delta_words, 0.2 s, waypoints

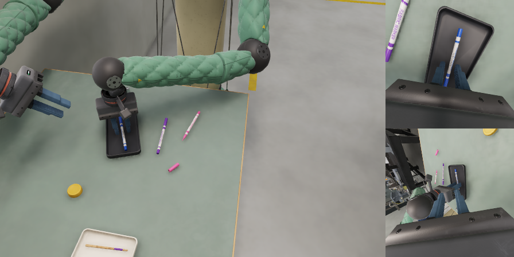R -327 518 564, 69 70 19, -67 71 -21, 26. L -216 685 652, 0 100 -1, -96 0 -28, 24. Camera 702, 0 72 69, 100 0 0

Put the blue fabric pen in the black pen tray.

R right 0 tipaway 0 L right 0
